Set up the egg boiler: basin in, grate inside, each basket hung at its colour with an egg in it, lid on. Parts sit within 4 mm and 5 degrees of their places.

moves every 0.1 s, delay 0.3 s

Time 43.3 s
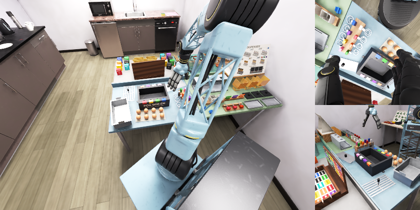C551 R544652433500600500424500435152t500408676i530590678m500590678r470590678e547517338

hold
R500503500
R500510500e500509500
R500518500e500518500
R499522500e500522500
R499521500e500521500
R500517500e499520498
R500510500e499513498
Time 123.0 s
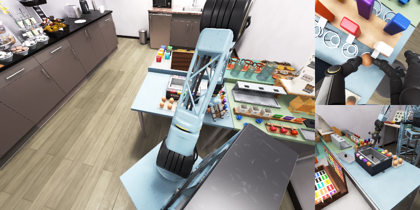C551 R610692397525597503525496403026t500474675i530607669m500523677r470607670e549526353

hold
hold
R500500500
hold
hold
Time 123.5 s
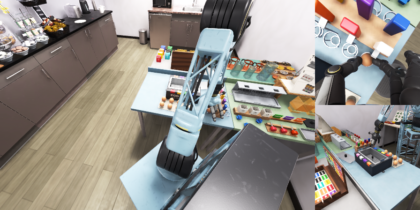C551 R610691397525597503525496403026t500474675i530607669m500523678r470607670e549526353

hold
Rt500504499r500501500
Rt500502499m500497499
Rt500499500m500501500r500499500
Rr500499500
Rt500499500m500501500
Rt500499500m500501500
Rt500498500m500502500
Rt500494500i500502499m500507500r500502499
Rt500493500i500510494r500510494
Rt500495500i500513491r500513491
Rt500498500i500512491r500512491
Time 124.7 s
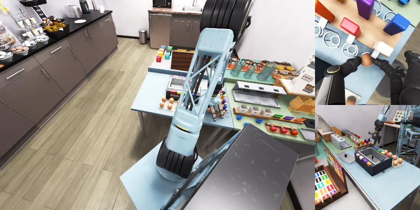C551 R610692397525597503525496403033t500471676i530607669m500527678r470607669e549526353

R500495500i500508493r500509493
R500488500i500505496
R500477499500496502500i500504497r500503497
R500466499498491504500r500501499
R503459500496487506500r500501499
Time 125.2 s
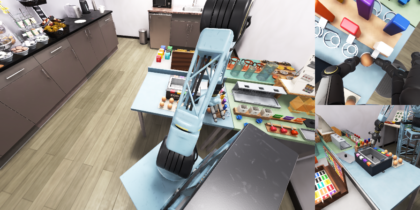C551 R610690397525597503525496403042t500466676i530622659m500531678r470623659e548525351

R503458501495484507500r500504496
R504458501494481508500e512489467
R508463502492477509500r500503497
R514471504489472511500r500504496
R518484507486468510500r500504496
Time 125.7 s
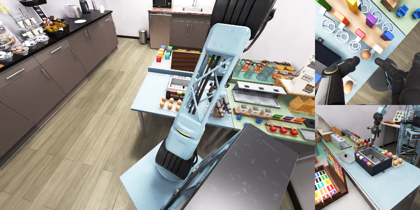C551 R610669397515599501549493413042t500466676i530625657m500532678r470622659e552517333

R521495508485467509500
R520503507485469507500
R518509506486472505500e524522523
R512513505489477502500e517518520
R506516503492484500500
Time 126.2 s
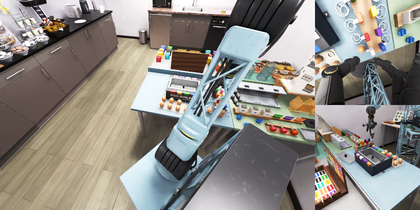C551 R620661400503598481589488456042t500466676i530625657m500532678r470622659e564523338

R502512501496491500500
hold
hold
hold
hold
